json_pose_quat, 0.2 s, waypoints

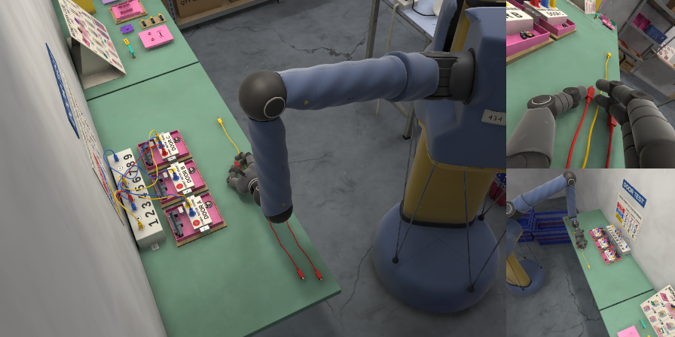R 138 -841 23, -76 -51 -40, -65 63 42, 13, tips 0 -17 176, 15 18 178, -15 18 178. Base. Camera 1211 -521 1375, -61 -15 -78, -14 99 -8
{"arm": {"position": [0.138, -0.841, 0.023], "rotation": [0.546, 0.426, -0.721, 0.029], "gripper": 0.013, "thumb": [0.000, -0.017, 0.176], "index": [0.015, 0.018, 0.178], "middle": [-0.015, 0.018, 0.178]}, "base": [0.000, 0.000, 0.000]}

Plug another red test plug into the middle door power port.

{"arm": {"position": [0.135, -0.843, 0.023], "gripper": 0.020, "thumb": [0.000, -0.025, 0.178], "index": [0.015, 0.019, 0.178], "middle": [-0.015, 0.019, 0.179]}}
